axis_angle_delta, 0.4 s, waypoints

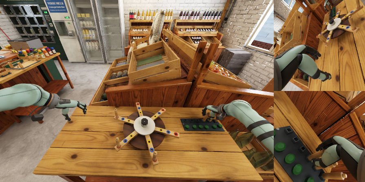R 554 -442 884, 0 0 -100, 99 17 0, 24, tips 13 21 104, 18 58 105, 3 58 106. L 452 303 1012, 0 0 -100, -63 77 0, 58, tips 13 -3 105, 18 -75 105, 3 -75 105. Base. Head 1 32. Camera 134 1 1412, 79 1 -61, 1 -100 0

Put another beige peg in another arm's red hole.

right position: 0.0 0.0 0.0; gripper: 0.0; thumb: 0.1 1.2 0.0; index: 0.0 -0.9 0.0; middle: 0.0 -0.9 -0.1
left position: 0.0 0.0 0.0; gripper: 5.9; thumb: 0.0 0.0 0.0; index: 0.0 0.0 0.0; middle: 0.0 0.0 0.1
base: 0.0 0.0 0.0
